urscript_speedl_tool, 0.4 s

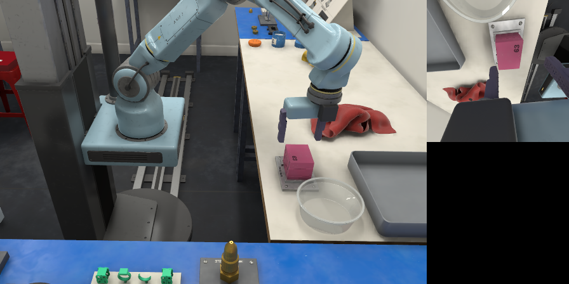R 234 459 685, -1 100 -1, -99 -1 -12, 72. Camera 583, 1 58 82, 100 -2 0

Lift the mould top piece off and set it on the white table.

speedl(in_tool([-0.014, -0.048, 0.039, 0.02, 0.01, 0.28]), a=5)
rq_move(0)
